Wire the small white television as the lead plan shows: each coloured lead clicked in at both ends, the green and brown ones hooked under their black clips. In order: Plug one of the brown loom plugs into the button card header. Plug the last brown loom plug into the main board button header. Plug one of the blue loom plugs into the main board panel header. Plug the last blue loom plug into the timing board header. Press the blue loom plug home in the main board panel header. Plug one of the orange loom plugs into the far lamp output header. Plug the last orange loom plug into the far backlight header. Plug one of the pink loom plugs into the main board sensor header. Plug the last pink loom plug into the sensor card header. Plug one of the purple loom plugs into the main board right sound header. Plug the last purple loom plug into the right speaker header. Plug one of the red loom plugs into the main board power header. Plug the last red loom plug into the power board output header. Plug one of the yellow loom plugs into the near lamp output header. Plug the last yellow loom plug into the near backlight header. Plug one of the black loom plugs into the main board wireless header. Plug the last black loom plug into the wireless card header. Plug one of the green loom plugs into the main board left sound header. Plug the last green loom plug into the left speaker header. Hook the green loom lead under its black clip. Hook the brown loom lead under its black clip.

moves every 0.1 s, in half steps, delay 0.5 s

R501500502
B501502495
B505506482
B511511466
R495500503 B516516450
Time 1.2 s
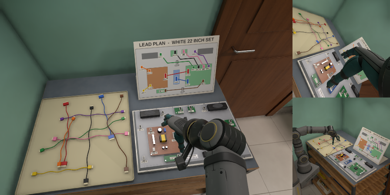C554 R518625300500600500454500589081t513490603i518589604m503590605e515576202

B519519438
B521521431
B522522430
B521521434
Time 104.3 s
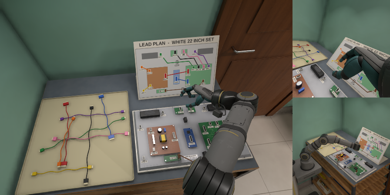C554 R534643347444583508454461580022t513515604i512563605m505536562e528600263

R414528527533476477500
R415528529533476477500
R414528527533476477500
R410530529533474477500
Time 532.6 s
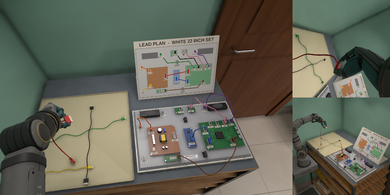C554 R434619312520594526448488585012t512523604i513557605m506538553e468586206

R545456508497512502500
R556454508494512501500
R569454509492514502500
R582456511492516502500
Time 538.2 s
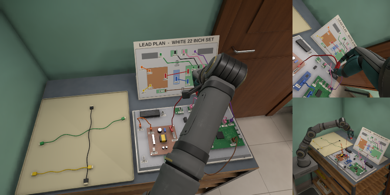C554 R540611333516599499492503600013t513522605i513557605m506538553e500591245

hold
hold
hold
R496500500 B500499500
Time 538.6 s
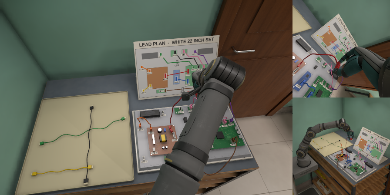C554 R540613333516599499492503600013t513522605i513557605m506538553e500591244

R493500500 B500497500
R488500500 B500494500
R485498498 B500492500
R480500498 B500490500
R475500497 B500489500
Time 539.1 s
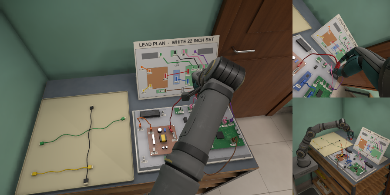C554 R540613333516599499492503600013t513522605i513557605m506538553e500591244

R470500497 B500487501
R467500497 B500486501
R465500496 B500485500
R462498495 B500484500
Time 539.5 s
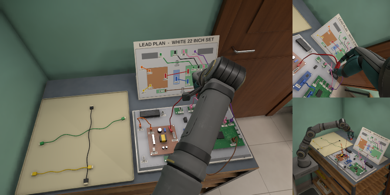C554 R540613333516599499492503600013t513522605i513557605m506538553e501590243

R460498496 B500483501
R460500496 B500483501
R459500495 B500483500
R459500495 B500484500
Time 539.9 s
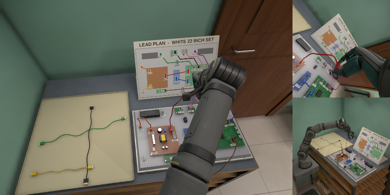C554 R541613333517599499492503600013t513522605i513557605m506538553e504588241

R462500495 B500484500
R463500497 B500485501
R466500495 B500486501
R469498496 B500487500
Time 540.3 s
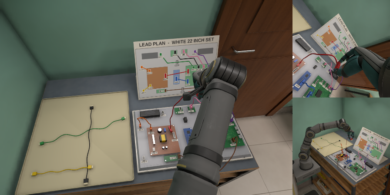C554 R541613333516599499492503600013t513522605i513557605m506538553e507587239

R472498496 B500489500
R476498499 B500491500
R478500499498502501500 B500492500
R483500499 B500494500
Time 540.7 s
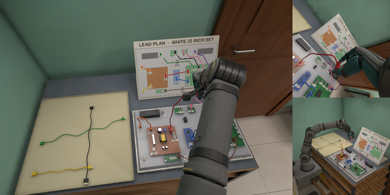C554 R541613333517599499492502600013t513522605i513557605m506538553e510586237

B500496500
hold
hold
hold
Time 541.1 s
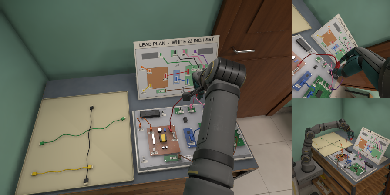C554 R540613333516599499492503600013t513522605i513557605m506538553e513585236

hold
hold
hold
R512520500498500515500
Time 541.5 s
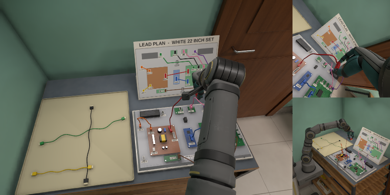C554 R540613333516599498492503600013t513522605i513557605m506538553e514585236

R525540499496500531500
R536558497494502544500
R540564496494502548500
R540566496494502548500
R538566498494502548500
R537566499494502548500
R537566499495502550500
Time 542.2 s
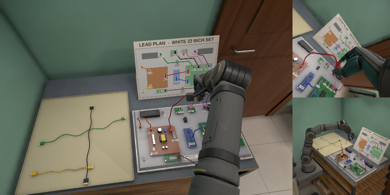C554 R542617333506600497492504600013t513522605i513557605m506538553e515585237

R538568498495502550500
R539572499495502550500
R542580500494502548500
R544588503494502548500
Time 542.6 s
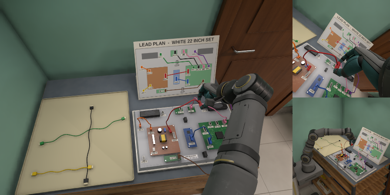C554 R547628332479598494492505600013t513522605i513557605m506538553e522587241

R547596504494500544500
R547600504494500536500
R547600504497500523500
R544598506498502513500
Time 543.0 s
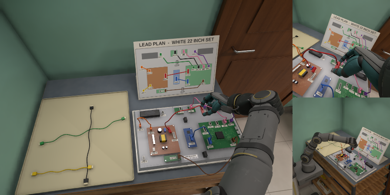C554 R552639331452588492492505600013t513522605i513557605m506538553e531592246

R534588505t502514496i501488497
R524576504t501516496i501485496
R513558502t501518495i502483495
R506542501t501515495i502484495
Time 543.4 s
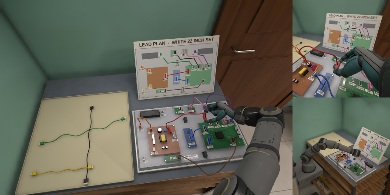C554 R560654332433573489491506599013t513522605i513557605m506538553e544602253

R503526501t501511497i502489497
hold
hold
hold
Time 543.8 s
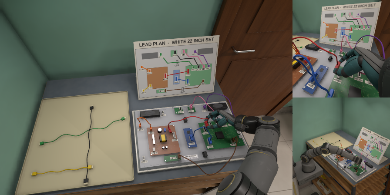C554 R565669332430570490491506599012t513523605i512557605m506538553e551612257

hold
hold
hold
hold
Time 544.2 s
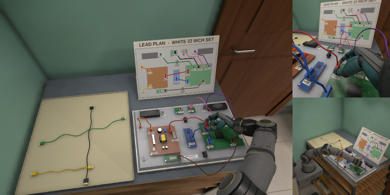C554 R566673332430571490491506599012t513523604i513557605m506538553e552615258

R497498499507494493500
R496498500514490489500
R496498500514490489500
hold
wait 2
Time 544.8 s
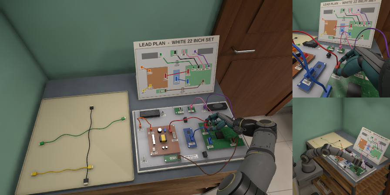C554 R566673332430571490491506599012t513523604i513557605m506538553e552614257

hold
hold
hold
hold
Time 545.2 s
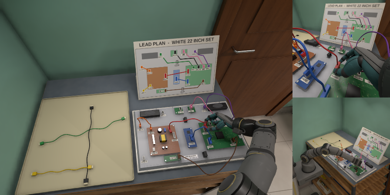C554 R565673332435575491487500599012t513523604i513557605m506538553e552613257

R500502500
hold
R499504498
R499506498
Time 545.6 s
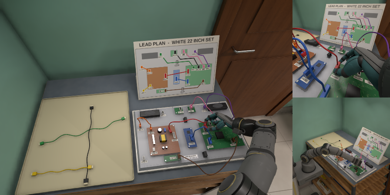C554 R565673332435575491486500599012t513523604i513557605m506538553e552613257

R500506500
R500508500502500499500
hold
R500506500504498500500t500512497i501487497
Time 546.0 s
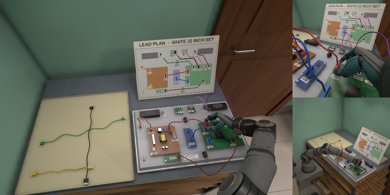C554 R565673332435575491486500599012t513523604i513557605m506538553e552613257

R500506500t500515496i502485496
Rt501517495i503483495
Rt501519494i503481494
Rt501521493i503479493
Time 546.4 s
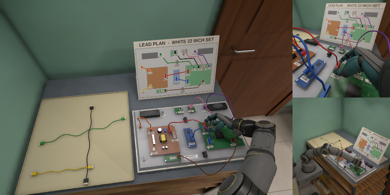C554 R565674332435575492486499599012t514523604i513557605m506538553e552614257

Rt501523492i503477492
hold
Rt501525491i504475491
Ri505475490
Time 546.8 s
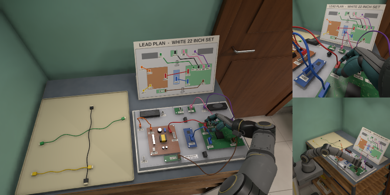C554 R566675332435576493486497599012t514523604i513557605m506538553e552614257

R498506501t502526490
R498508501503498501500
R499510498504496500500
hold
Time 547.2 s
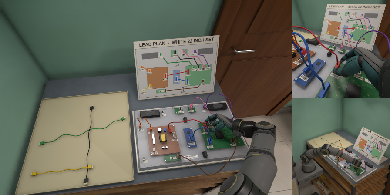C554 R565675332435575493486497599011t514523604i512556605m506538553e552614257

hold
hold
hold
hold
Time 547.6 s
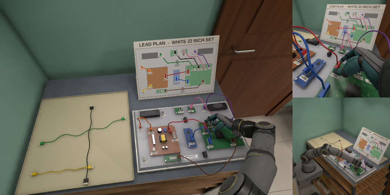C554 R565675332435575493485497599011t515523604i512556605m506538553e553614257

hold
hold
hold
R497510499500500500500
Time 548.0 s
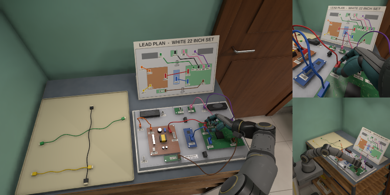C554 R566675332435576493484495599011t516523604i512556605m506538553e553614256

R497512499503498501500
hold
hold
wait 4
R502510499499500506500t500530487i506469486
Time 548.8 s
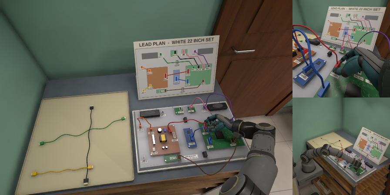C554 R565675332435576494483493598011t517524604i512557605m506538553e553615256

R502510499500500512500t500531486i506468485
R503512498503500512500
R501516497505498509500
R500518496508496505500
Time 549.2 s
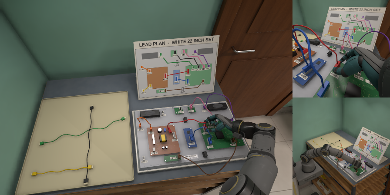C554 R565675332435576494483493598011t517524604i513557605m506538553e553615256

R498520497508496502500
R498520497
hold
hold
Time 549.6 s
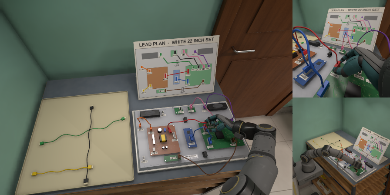C554 R566675332431573495484492598010t517524604i512557605m506538553e555617256

hold
hold
hold
hold
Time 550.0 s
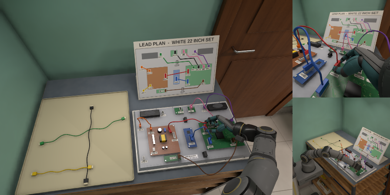C554 R566676332430571497482486597009t519526604i512557605m506538553e556619256

hold
R499512498500500500500
hold
R498514497504500500500
R498518497507498500500
R498522497510496501500
R498526497510494501500
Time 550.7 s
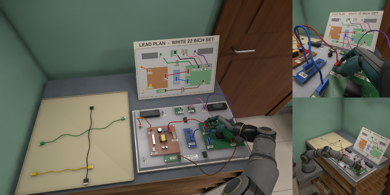C554 R566676332430571497482486597009t519526603i512558605m506538553e556619256

hold
R498520497
hold
hold
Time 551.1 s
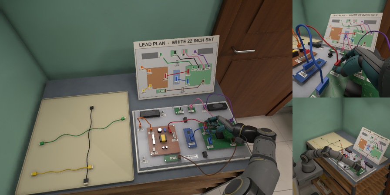C554 R566677332430571499481482597009t520527603i512558605m506538553e557619256

hold
hold
hold
hold
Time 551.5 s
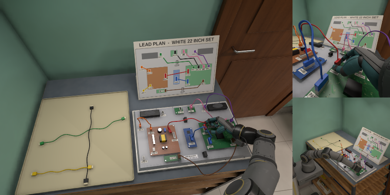C554 R566678331429571501479478595008t522528603i512559606m506538553e558621255

R497504499
R498496501500500500500
R498494501
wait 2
Rt495522492i505471489
R500500500t495514495i504478493m500500499
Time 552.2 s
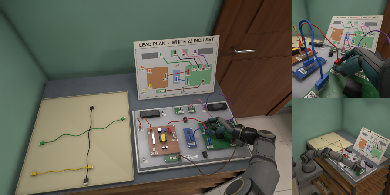C554 R566678331429571501479478595008t522528603i512559606m506538553e558621255

Rt494512497i503481495
Rt495512496i502482495m500500501
Rt495505498i501490497m500499504
Rt495496500i501499499m500497507
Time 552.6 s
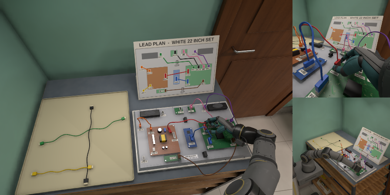C554 R566677332429571501479478595009t520527603i512559606m506538553e558620255

Rt495492500i501503499m500499506
Rt495492500m500500505
Ri500502500m500501505
Rt500498500
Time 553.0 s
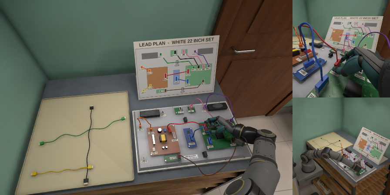C554 R566677332429571501479478595011t518525604i512559606m506538552e558620255

hold
hold
Ri500499500
hold
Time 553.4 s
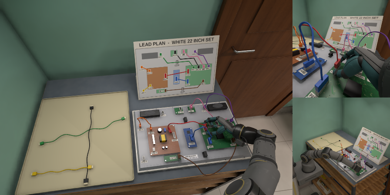C554 R566677331429571501479478595019t512517604i513562605m506536560e558620255

hold
R498494504500502496500
R497486507496504490500
R494480506495506480500
R493478504492508472500
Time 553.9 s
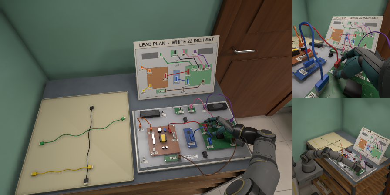C554 R566677331429571501479478595020t513517604i513562605m506537563e558620255

R491478501491510466500
R491478501489512462500
R490480499488512461500
R493480500489512460500
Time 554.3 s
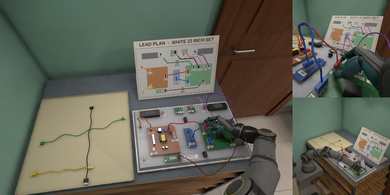C554 R566676332433574501480480596020t513517604i513562605m506537563e556617255

R493482500490512461500
R494486501490512464500
R496490500492508475500
hold
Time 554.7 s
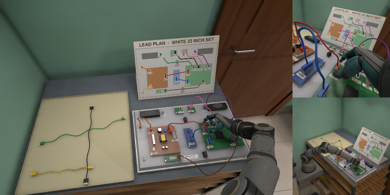C554 R565673332446584500482489598020t513517604i513562605m506537563e551609253

R500498500
hold
hold
hold
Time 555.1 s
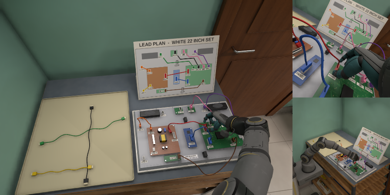C554 R564671332465594497488498599020t513517604i513562605m506537563e542600251

hold
hold
Rt500505500i500495500
Rt500510500i500490500
Rt500511500i501489500
